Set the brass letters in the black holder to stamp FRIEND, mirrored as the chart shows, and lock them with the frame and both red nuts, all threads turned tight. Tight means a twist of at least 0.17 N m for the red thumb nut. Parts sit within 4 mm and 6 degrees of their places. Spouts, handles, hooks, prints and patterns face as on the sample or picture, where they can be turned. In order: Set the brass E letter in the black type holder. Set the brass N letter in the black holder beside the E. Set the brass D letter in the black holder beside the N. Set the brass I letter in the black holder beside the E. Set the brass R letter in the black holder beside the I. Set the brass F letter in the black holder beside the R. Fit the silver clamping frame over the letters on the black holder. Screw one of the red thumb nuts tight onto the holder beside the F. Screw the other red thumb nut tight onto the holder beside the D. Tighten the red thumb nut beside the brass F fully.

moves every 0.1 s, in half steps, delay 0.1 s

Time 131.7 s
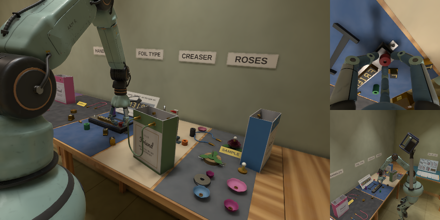C518 R450585459500600500468500405033t500476646i521512646m479512646e443456404

R500500500500504500500t500509500i496498500m504498500
R500500500500512500500
R499500498500532500500t500504500m504498500
R499500498500554500500t500498500i496498500m504498500
R499500498500578500500m504497500
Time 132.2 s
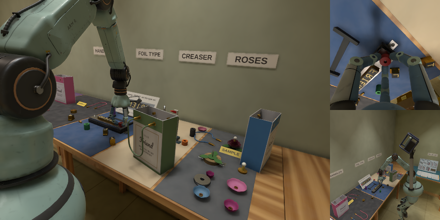C518 R450585460500600500457500410024t500481647i518510646m482511647e443456404

R500500500500598500500t500501500i500501500m500499500
R500500500500604500500t500510496i491495495m509494494
R500500500500604500500t500517492i481490489m519488488
R500500500500606500500t500521489i474486483m526485483
R500500500502606499500m525485483
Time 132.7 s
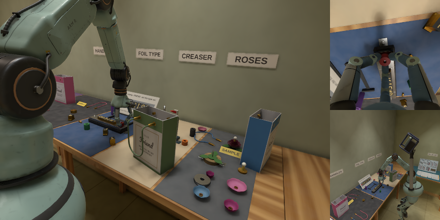C518 R450585459500600500403500475020t500482646i516508646m484510646e443456404

R500498500499604498500i475488484
R501498502500606500500
R501498502500606500500
R500498500500606500500
R501498502500604500500
